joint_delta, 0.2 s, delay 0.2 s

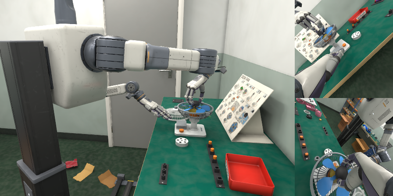R joints 83 30 -90 51 114 -110 -133, 574 -257 1039, 0 0 -100, -92 39 0, 41, tips 14 19 124, 24 74 125, 6 76 125, -10 42 56, -22 41 51. L joints 33 20 -54 99 48 -61 -15, 475 -44 907, 3 -8 -100, -37 93 -9, 29, tips 56 -104 74, 26 -141 100, 4 -153 102, -18 -145 97, -40 -122 85. Torso joints 811. Base. Camera -334 -716 1356, 72 63 -29, 65 -76 -1

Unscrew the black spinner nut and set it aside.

R520553520588514482550485t500512498i498494499m500494499r500499500l501499501 L500500500501498499502501t500500500i500497496m500500500r500500500l500499500 B500500500
